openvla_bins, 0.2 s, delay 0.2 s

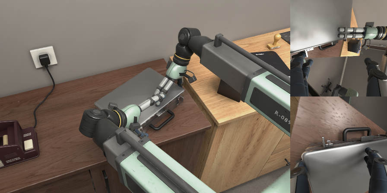R 88 0 1038, -25 83 50, -66 24 -72, 126, tips 0 -80 143, 12 74 147, -12 74 147. L 22 63 879, 63 -2 77, 41 -84 -36, 126, tips 0 75 145, 12 -86 141, -12 -74 147. Camera 797, 1 -70 -72

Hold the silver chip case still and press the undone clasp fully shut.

128 128 128 128 128 128 247 128 130 128 128 128 128 128 128 128 128 128 128 128 128 128 250 128 128 128 128 132 129 128 128 128
